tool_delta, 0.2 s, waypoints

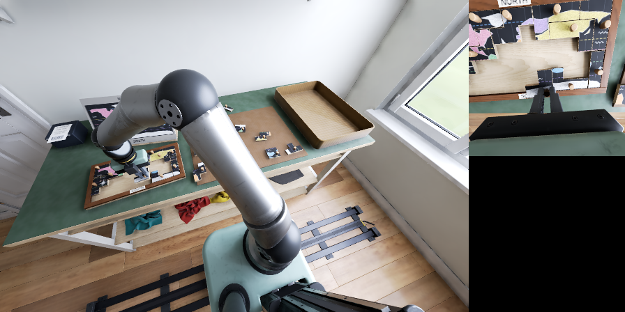R -375 564 322, 0 100 0, 93 0 38, 11. Base. Camera 630, 0 80 60, 100 0 0

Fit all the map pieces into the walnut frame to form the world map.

R498496513500500503489 B500500500
